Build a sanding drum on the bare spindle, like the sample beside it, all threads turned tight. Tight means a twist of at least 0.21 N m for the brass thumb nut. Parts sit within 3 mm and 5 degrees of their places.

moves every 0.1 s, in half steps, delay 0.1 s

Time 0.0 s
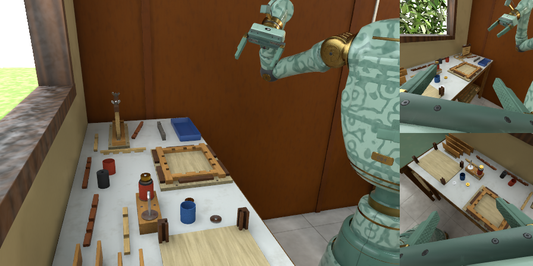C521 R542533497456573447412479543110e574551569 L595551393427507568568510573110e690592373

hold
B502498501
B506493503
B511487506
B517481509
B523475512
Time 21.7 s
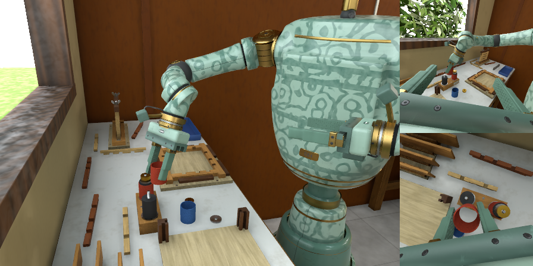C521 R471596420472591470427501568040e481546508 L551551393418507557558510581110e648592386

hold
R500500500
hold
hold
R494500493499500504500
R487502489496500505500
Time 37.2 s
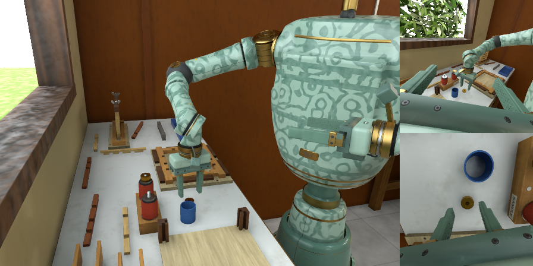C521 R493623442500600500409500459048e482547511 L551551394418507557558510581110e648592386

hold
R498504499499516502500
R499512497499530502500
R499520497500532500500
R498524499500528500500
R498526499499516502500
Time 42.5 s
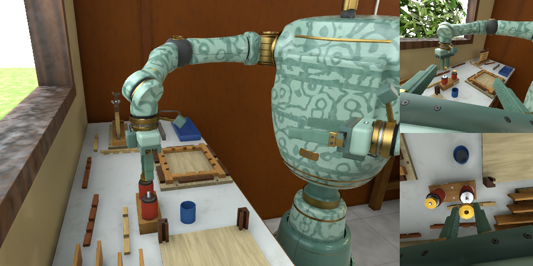C521 R467596416501600499538499408027e482525486 L551551393418507557558510581110e648592386

R502534501
R502526501
R502516501
R500510500
R500506500
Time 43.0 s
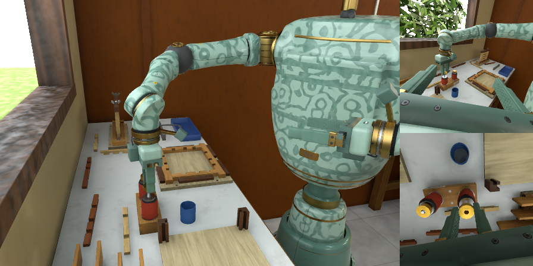C521 R468603416500600499538499408027e482530485 L551551393418507557558510581110e648592386

R500506500
R500506500
R501506503
R501504503
hold
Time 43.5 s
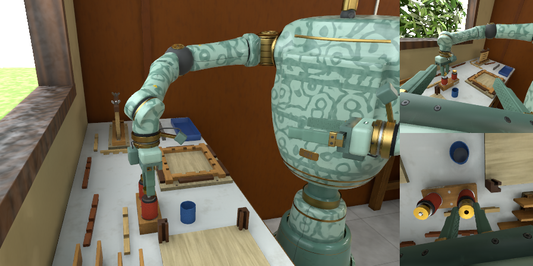C521 R468605416500600499538499408027e483531485 L551551393418507557558510581110e648592386

hold
R500502500
R500506500
R502508501
R502508501502506501500
R502506501502544501500
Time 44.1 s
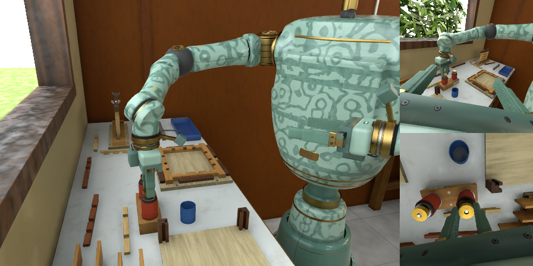C521 R468606416500600499538499407027e483532485 L551551393418507557558510581110e648592386

R501506503500586500500
R501506503500604500500
R501506503501606498500
R501506503501608498500
R501506503500610500500
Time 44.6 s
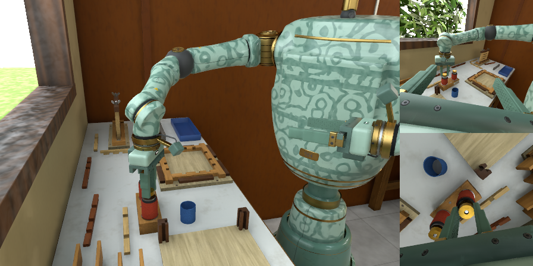C521 R468606416500600499467499406027e483534485 L551551393418507557558510581110e648592386

R501506503501608498500
R501506503501608498500e503524503
R501506503503608499500
R503506503501608498500
R503506503501608498500
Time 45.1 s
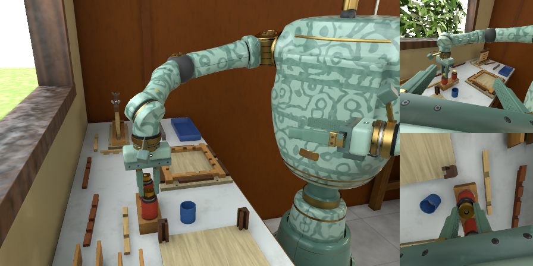C521 R467606415500600499402499478027e484538485 L551551393418507557558510581110e648592386

R503506503501608498500
R503506503501608498500
R503506503501608498500
R503506503501610498500
R506506502501608498500
